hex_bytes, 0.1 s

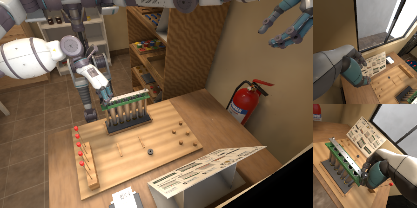R -233 560 589, 0 100 -1, 73 -1 -68, 23, tips 23 35 153, 34 77 154, 8 80 155. L 370 211 537, -53 85 4, -21 -18 96, 42, tips 22 -27 153, 30 -89 155, 6 -89 154. Base. Camera 807, 3 71 71, 100 -4 0

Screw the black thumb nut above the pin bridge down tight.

8008008007FC8165D0BAD7F47E580080183C80180C80E801800800800800800800A4E800800800800800800800800800800800800
